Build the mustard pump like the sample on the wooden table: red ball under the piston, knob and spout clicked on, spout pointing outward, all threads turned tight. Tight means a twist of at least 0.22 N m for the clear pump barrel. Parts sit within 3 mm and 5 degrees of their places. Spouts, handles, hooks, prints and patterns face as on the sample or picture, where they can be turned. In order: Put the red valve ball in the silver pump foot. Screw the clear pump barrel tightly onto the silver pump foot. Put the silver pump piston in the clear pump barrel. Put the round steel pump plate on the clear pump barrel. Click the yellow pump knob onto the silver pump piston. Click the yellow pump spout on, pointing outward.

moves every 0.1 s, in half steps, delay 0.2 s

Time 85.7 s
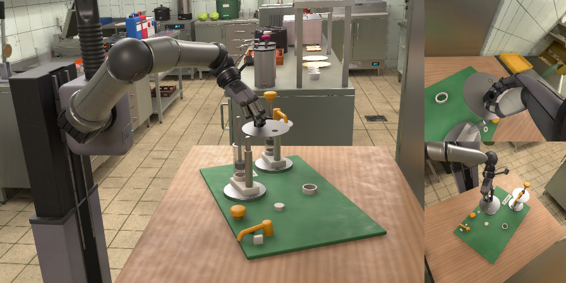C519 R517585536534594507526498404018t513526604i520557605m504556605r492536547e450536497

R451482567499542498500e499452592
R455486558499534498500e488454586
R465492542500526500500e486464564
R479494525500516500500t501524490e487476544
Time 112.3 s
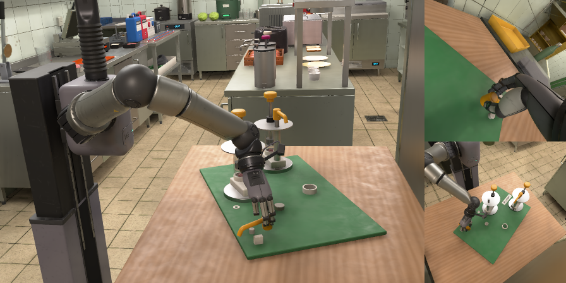C519 R519631491510599504515503401016t513526604i520554605m504555605r492536548e450548486

R494442546498452504500e467480488
R496444548498452504500
R496444548498452504500
R495444551498452504500
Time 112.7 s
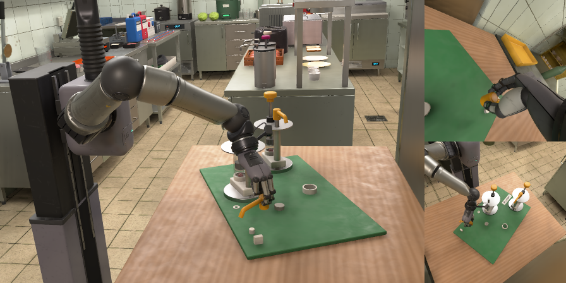C519 R518621498506600506542503409016t513526604i520554605m504555605r492536547e444544484

R494446549497454503500
R494448549498454501500
R494450549498454501500
R494450549497452503500
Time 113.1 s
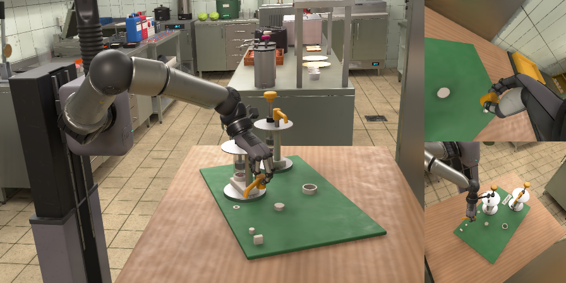C519 R518611506502600506566503425016t513526604i520554605m504555605r492536547e440541483

R495450551497452503500
R495450554497452503500
R494450555497452503500
R492452556497454503500t501519493i499488496r500500499
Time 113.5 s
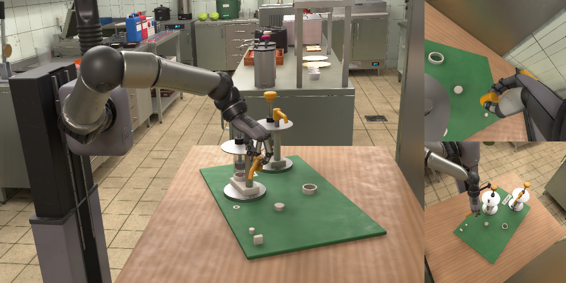C519 R517603515500600504585503447016t513526604i520554605m504555605r492536547e436539483

R492456556496454501500
R492460556497454500500
R490466560497452500500
R489472561497454500500
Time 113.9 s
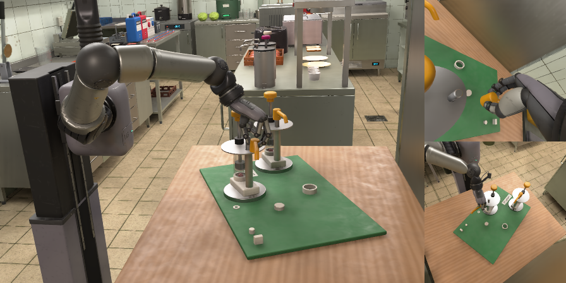C519 R515595524498600502596503472015t512526604i521553605m504555605r492536547e435538483

R489478556497460500500
R490484547498468501500
R493490535498478501500
R495494519498486501500
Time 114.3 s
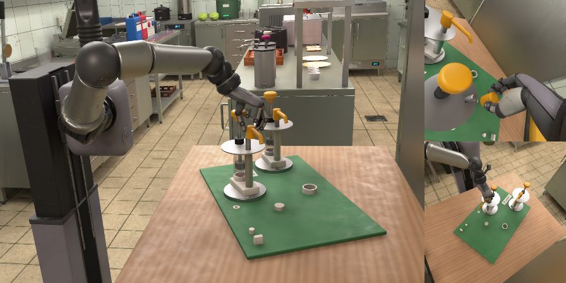C519 R514590534498600499600502498015t512526604i521553605m504555605r492536547e436537484

Rm501490496
R498498504500498500500
hold
hold
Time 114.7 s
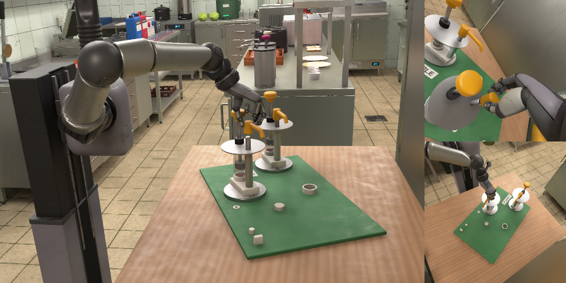C519 R513589537497600498600503507015t512526604i521553605m505555605r492536547e436537484

hold
R497504503501506492500
R494510505501510486500
R492512506503510485500
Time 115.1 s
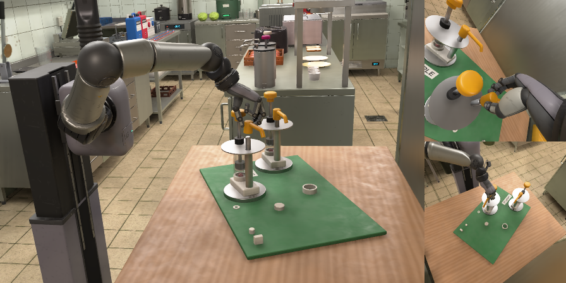C519 R513590537498600499600502506015t512526604i521553605m506555605r492536547e436537484

R494512505503508487500t503519493i497489496
R497514503
R500516503
R500512503
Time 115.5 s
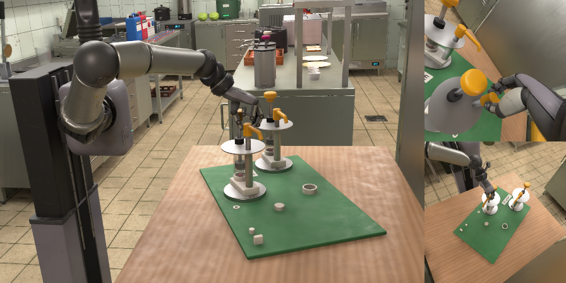C519 R512592537506600500600494501015t512526604i520553605m506555605r492536547e434537483

R500508503
R498504501499500498500
hold
hold
